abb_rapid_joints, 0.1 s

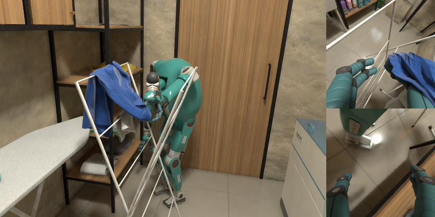R joints 2 31 -62 47 11 7 45, 95 -287 372, 25 29 -92, 94 17 31, 126, tips 0 -75 146, 12 74 147, -12 74 147. L joints 67 19 47 87 -38 -97 118, 551 587 1056, 34 55 -76, 94 -24 24, 20, tips 0 19 145, 12 -22 146, -12 -15 146. Torso joints 473. Camera 1198 1684 1522, -52 -80 -31, -84 54 3
T_ROB_R: MoveAbsJ [2.2,31.4,-62.3,46.9,11.2,6.6,44.6], vmax, fine, tool0;
T_ROB_R: g_MoveTo 126.1;
T_ROB_R: Set_thumb [0.0,-74.9,145.6];
T_ROB_R: Set_index [11.5,73.7,146.7];
T_ROB_R: Set_middle [-11.5,73.7,146.7];
T_ROB_L: MoveAbsJ [67.2,19.3,46.7,86.6,-38.5,-97.5,118.2], vmax, fine, tool0;
T_ROB_L: g_MoveTo 20.0;
T_ROB_L: Set_thumb [0.0,18.7,144.7];
T_ROB_L: Set_index [11.5,-21.9,146.0];
T_ROB_L: Set_middle [-11.5,-14.8,146.2];
Set_torso [473.4];

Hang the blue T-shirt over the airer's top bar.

T_ROB_R: Set_index [11.5,73.6,146.8];
T_ROB_R: Set_middle [-11.5,73.6,146.8];
T_ROB_L: MoveAbsJ [67.3,19.3,46.7,86.6,-38.5,-97.5,118.2], vmax, fine, tool0;
T_ROB_L: g_MoveTo 49.9;
T_ROB_L: Set_thumb [0.0,36.4,145.0];
T_ROB_L: Set_index [11.5,-29.2,146.2];
T_ROB_L: Set_middle [-11.5,-30.9,146.1];
